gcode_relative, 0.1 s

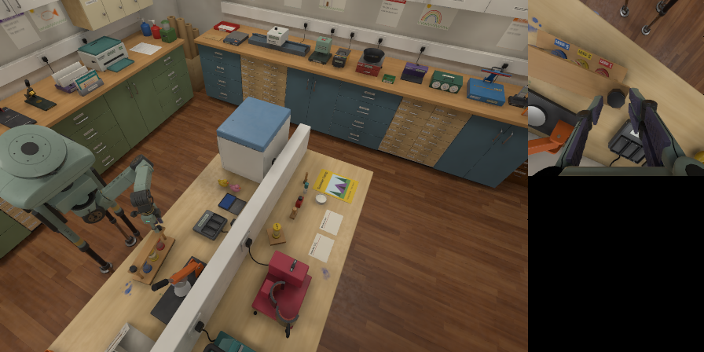R 622 95 173, 0 0 -100, -57 82 0, 42. Base. Camera 1416 -236 1384, -30 56 -77, 88 48 1

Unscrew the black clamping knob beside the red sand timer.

G91 G1 X0.1 Y-0.1 Z-3.7
